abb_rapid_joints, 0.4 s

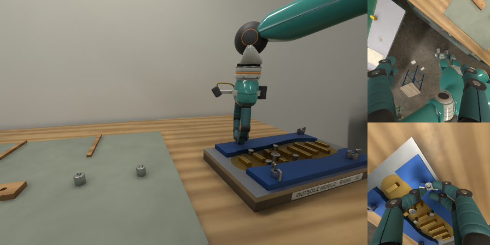R joints 43 103 -47 107 98 -70 77, 368 -486 902, 0 0 -100, 54 -84 0, 6, tips 0 -13 144, 12 14 146, -12 6 143. L joints 170 87 -118 93 -48 116 -52, 326 330 1317, 0 0 -100, 0 -100 0, 126, tips 0 75 145, 12 -74 147, -12 -74 147. Torso joints 469. Base. Head -46 16. Camera 172 -67 1066, 67 -69 -28, -72 -70 0
T_ROB_R: MoveAbsJ [43.2,102.9,-47.2,107.1,98.0,-70.2,77.0], vmax, fine, tool0;
T_ROB_R: g_MoveTo 6.2;
T_ROB_R: Set_thumb [0.0,-12.9,143.9];
T_ROB_R: Set_index [11.5,14.5,145.9];
T_ROB_R: Set_middle [-11.5,6.4,142.8];
T_ROB_L: MoveAbsJ [170.2,86.9,-118.2,93.2,-47.7,115.9,-52.0], vmax, fine, tool0;
T_ROB_L: g_MoveTo 126.1;
T_ROB_L: Set_thumb [0.0,75.1,145.5];
T_ROB_L: Set_index [11.5,-74.1,146.5];
T_ROB_L: Set_middle [-11.5,-74.1,146.5];
Set_torso [469.1];
Set_base [0.0,0.0,0.0];
Set_head [-45.8,16.1];

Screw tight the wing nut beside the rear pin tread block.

T_ROB_R: MoveAbsJ [49.5,103.4,-54.6,107.9,98.0,-69.1,116.8], vmax, fine, tool0;
T_ROB_R: g_MoveTo 0.0;
T_ROB_R: Set_thumb [0.0,-4.9,141.0];
T_ROB_R: Set_index [11.5,6.2,143.7];
T_ROB_R: Set_middle [-11.5,6.8,143.7];
T_ROB_L: MoveAbsJ [169.9,86.8,-118.3,93.2,-47.6,115.7,-52.0], vmax, fine, tool0;
Set_base [0.1,-0.1,0.0];
